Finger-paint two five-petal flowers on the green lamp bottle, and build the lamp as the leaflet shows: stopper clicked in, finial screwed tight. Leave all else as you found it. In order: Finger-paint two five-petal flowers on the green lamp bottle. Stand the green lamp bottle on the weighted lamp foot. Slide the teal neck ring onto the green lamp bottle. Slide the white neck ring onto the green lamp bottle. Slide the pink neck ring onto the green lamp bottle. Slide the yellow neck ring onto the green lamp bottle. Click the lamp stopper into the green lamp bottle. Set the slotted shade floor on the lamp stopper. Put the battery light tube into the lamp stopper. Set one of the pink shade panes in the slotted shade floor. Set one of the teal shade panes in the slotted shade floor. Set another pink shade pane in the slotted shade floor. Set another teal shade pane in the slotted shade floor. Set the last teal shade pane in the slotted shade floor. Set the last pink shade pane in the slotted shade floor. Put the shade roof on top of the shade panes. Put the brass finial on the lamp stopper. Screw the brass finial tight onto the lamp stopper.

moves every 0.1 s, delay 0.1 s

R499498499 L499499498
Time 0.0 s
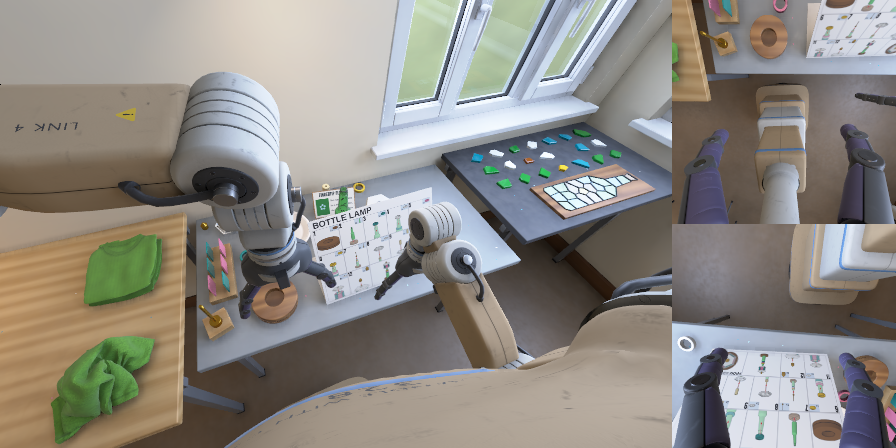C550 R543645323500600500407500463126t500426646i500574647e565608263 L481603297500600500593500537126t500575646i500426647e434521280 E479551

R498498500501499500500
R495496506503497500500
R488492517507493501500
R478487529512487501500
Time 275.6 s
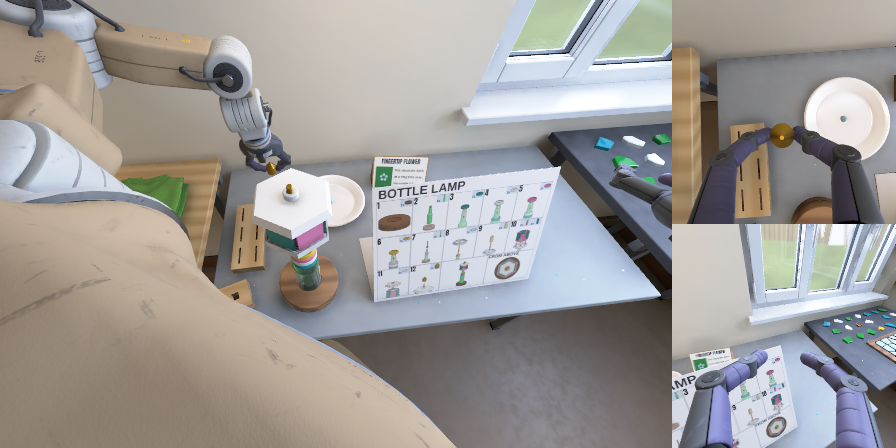C554 R612566321529534590595501469037t500473646i500527646e625523212 L457620382496593537600500510020t500516646i500480646e413533343 E540555

hold
B500500503
B499499513
B497497528
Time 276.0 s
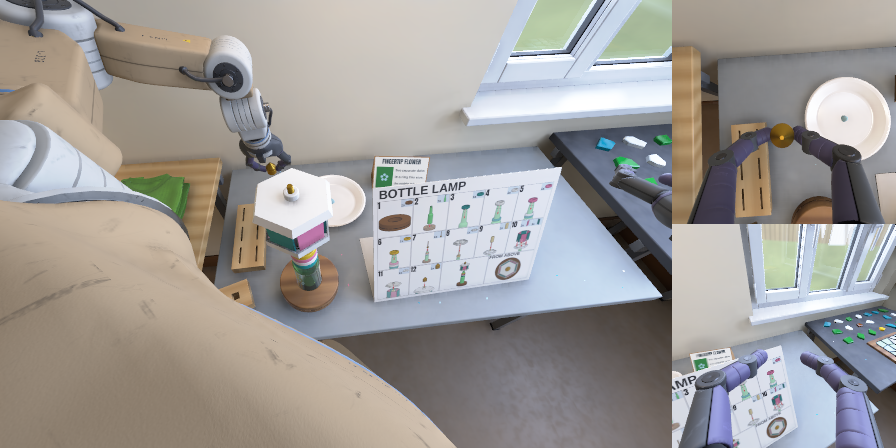C554 R612566321529534590595501469037t500473646i500527646e625523212 L457620381496593537600500510020t500516646i500480646e413533343 E540555

B495495541
B494494554
B494494563
B493493570
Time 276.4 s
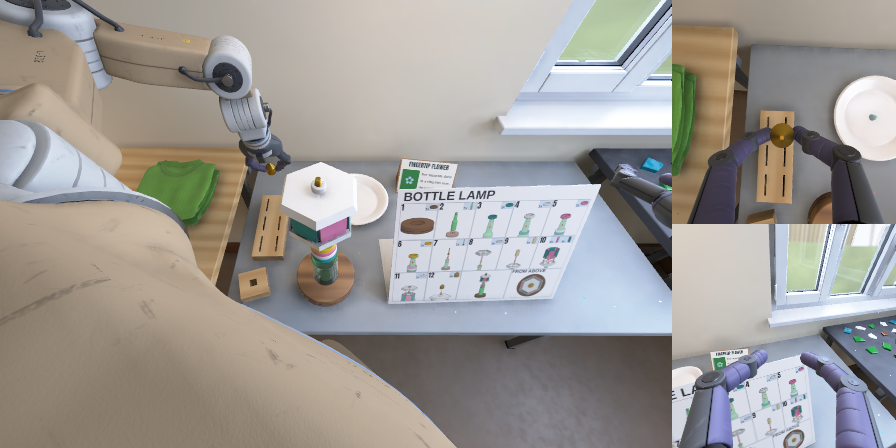C554 R612566321529534590595501469037t500473646i500527646e625523212 L457620381496593537600500510020t500516646i500480646e413533343 E540555

B492492574
B492492575
B493492572
B493493565
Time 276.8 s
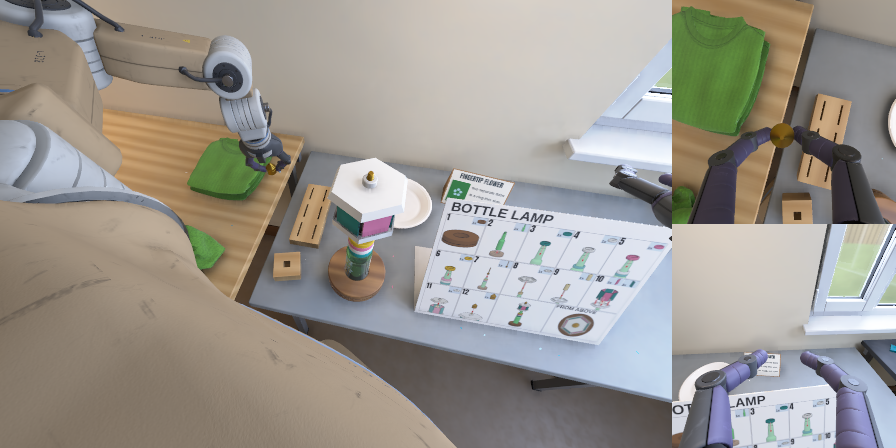C554 R612566321529534590595501469037t500473646i500527646e626523212 L458620381496593537600500510020t500516646i500480646e413533343 E540555

B494494554
B496495544
B497497531
B498499515
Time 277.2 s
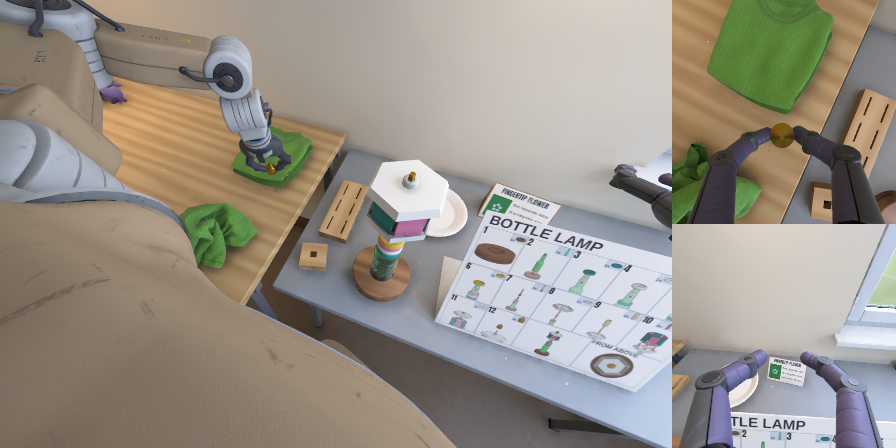C554 R612566321529534590595501469037t500473646i500527646e625523211 L458620381496593537600500510020t500516646i500480646e415533345 E540555

hold
hold
hold
L507491493500503500500 B500500500
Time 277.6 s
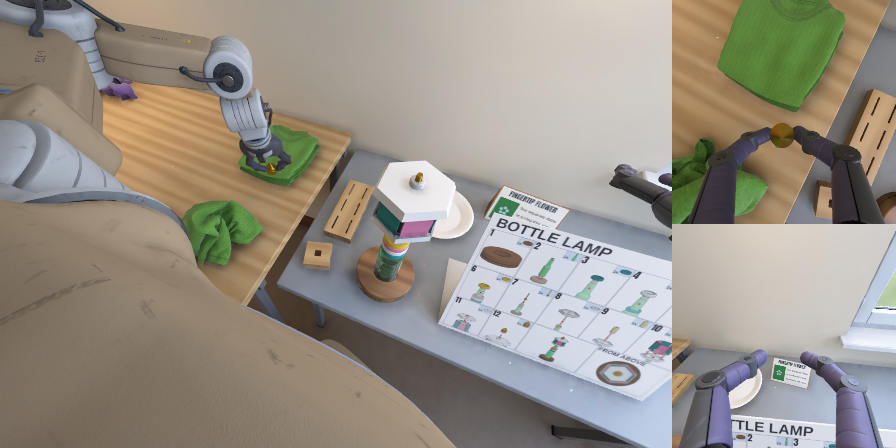C554 R612566321529534590595501469037t500473646i500527646e625523212 L458620381496593537600500510020t500516646i500480646e413533343 E540555

L514483487500508500500
L524474481500513500500
L531468476500518500500e510485504
L535464473500522500500e513475504
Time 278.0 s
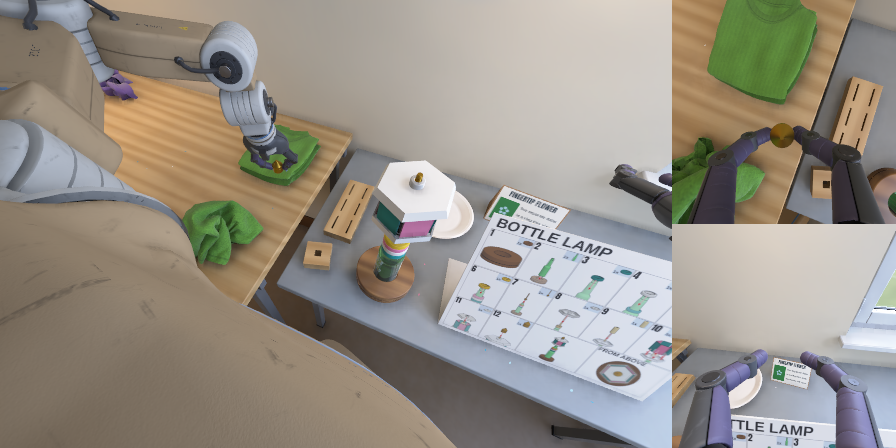C554 R612566321529534590595501469037t500473646i500527646e625523212 L467611374503593538600500491020t500516646i500480646e415529344 E540555

L537462471500524500500e517467503
L538460470500524501500e520466503
L538460470499524501500e522464500
L538461471499523500500e520467498
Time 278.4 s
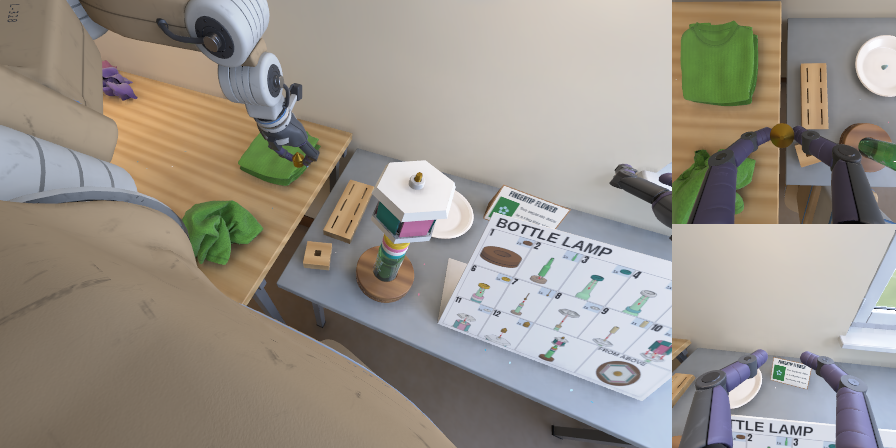C554 R612566321529534590595501469037t500473646i500527646e625523212 L481596364514592535592501461020t500516646i500480646e421519345 E540555

L539460471499522500500e522469497
L540460470499520500500e525464493
L540461470499518500500e527463489
L540460470500516500500e529466488
